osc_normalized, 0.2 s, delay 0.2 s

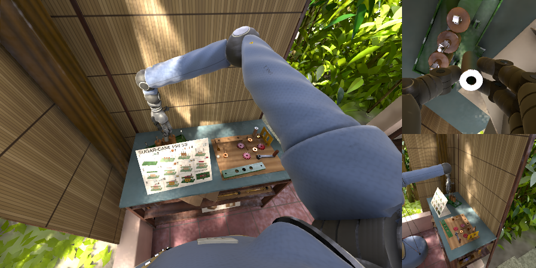R 799 81 243, 0 -2 -100, -76 -65 1, 18, tips 0 -22 176, 15 20 178, -15 18 178. Base. Head -13 46. Camera 138 -20 870, 68 -15 -72, -22 -98 0

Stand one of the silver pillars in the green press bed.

[-0.010, 0.255, 0.027, 0.000, 0.000, 0.000, 0.96, 0.000, 0.000, 0.000, 0.000, 0.000, 0.000, 0.000, 0.000, 0.000, 0.000, 0.000, 0.000, 0.000, 0.000]
